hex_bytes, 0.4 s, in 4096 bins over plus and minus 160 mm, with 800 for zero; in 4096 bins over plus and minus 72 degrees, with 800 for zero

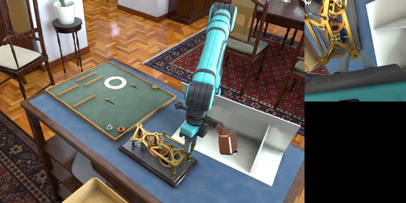R 163 721 677, -1 100 0, 62 1 78, 35. Base. Camera 820, 2 61 79, 100 -3 0

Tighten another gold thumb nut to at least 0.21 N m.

80380A7FE8048037DCCD0800800800
